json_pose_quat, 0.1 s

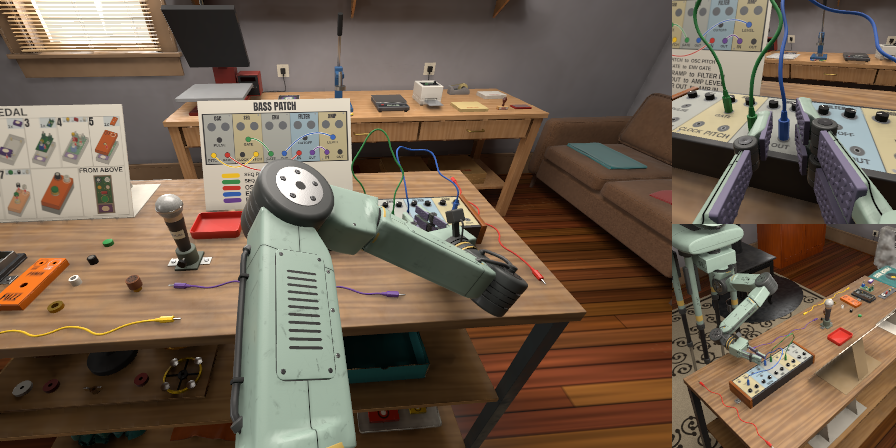R 803 -224 938, 96 26 -9, 26 -97 0, 21. Base. Head -4 36. Camera 244 -6 1336, 81 -6 -59, -7 -100 0
{"arm": {"position": [0.803, -0.224, 0.938], "rotation": [0.089, -0.732, -0.097, -0.668], "gripper": 0.021}, "base": [0.000, 0.000, 0.000], "head": [-0.070, 0.628]}

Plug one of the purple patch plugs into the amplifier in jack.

{"arm": {"position": [0.778, -0.224, 0.940], "rotation": [0.064, -0.773, -0.101, -0.623]}}
